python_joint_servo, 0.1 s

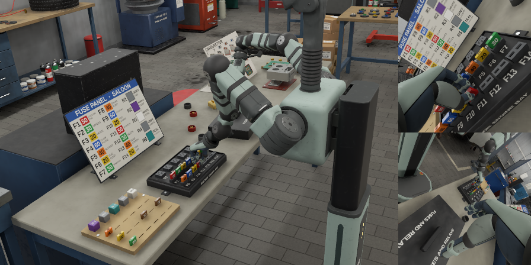R joints 123 40 12 44 4 -96 -125, 518 -427 196, 0 0 -100, -14 99 0, 81, tips 13 -10 103, 18 89 104, 3 90 105, -11 90 102. L joints 128 -9 35 122 44 27 30, 462 65 45, 8 5 -100, -100 -2 -8, 0, tips 12 -32 103, 20 -45 105, 5 -45 105, -8 -36 47. Torso joints 720. Base. Camera -355 1321 920, 48 -75 -44, -86 -51 -6
right.servo_j([2.147, 0.695, 0.204, 0.777, 0.067, -1.674, -2.179])
right.gripper.move(0.081)
right.move_thumb(0.013, -0.010, 0.103)
right.move_index(0.018, 0.089, 0.104)
right.move_middle(0.003, 0.090, 0.105)
right.move_ring(-0.011, 0.090, 0.102)
left.servo_j([2.240, -0.158, 0.612, 2.123, 0.774, 0.471, 0.523])
left.gripper.move(0.000)
left.move_thumb(0.012, -0.032, 0.103)
left.move_index(0.020, -0.045, 0.105)
left.move_middle(0.005, -0.045, 0.105)
left.move_ring(-0.008, -0.036, 0.047)
torso.move(0.720)
base.move(0.000, 0.000, 0.000)

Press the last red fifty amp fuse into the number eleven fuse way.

right.servo_j([2.151, 0.695, 0.202, 0.778, 0.067, -1.675, -2.178])
left.servo_j([2.249, -0.153, 0.615, 2.129, 0.770, 0.459, 0.518])
left.move_thumb(0.012, -0.031, 0.104)
left.move_ring(-0.008, -0.035, 0.047)
